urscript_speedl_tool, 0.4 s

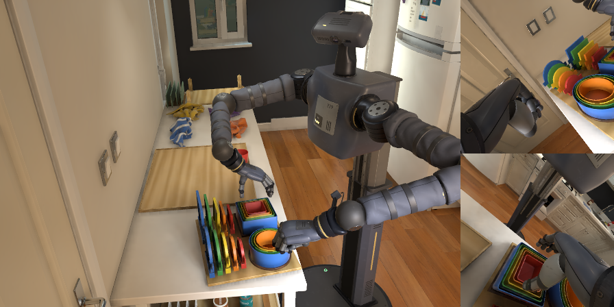R 48 764 1191, 2 100 0, 99 -2 15, 82, tips 15 -1 125, 21 96 126, 4 96 126, -13 96 122, -28 97 106. L 106 722 831, -31 94 14, 93 33 -13, 0, tips 21 -44 80, 17 -47 124, 6 -43 75, -10 -40 66, -22 -38 60. Base. Camera 894, -2 45 89, 100 5 0

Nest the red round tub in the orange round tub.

speedl(in_tool([0.233, 0.010, 0.006, 0.02, 0.01, 0.45]), a=5) # right
rq_move(34) # right
set_thumb([0.000, 0.000, 0.000]) # right
set_index([0.000, 0.000, 0.000]) # right
set_middle([0.000, 0.000, 0.000]) # right
set_ring([0.000, 0.000, 0.000]) # right
set_little([0.000, 0.000, 0.000]) # right
speedl(in_tool([0.000, 0.000, 0.000, 0.00, 0.00, 0.00]), a=5) # left
rq_move(255) # left
set_thumb([0.000, 0.000, 0.000]) # left
set_index([0.000, 0.000, 0.000]) # left
set_middle([0.000, 0.000, 0.000]) # left
set_ring([0.000, 0.000, 0.000]) # left
set_little([0.000, 0.000, 0.000]) # left
set_base([0.000, 0.000, 0.000])
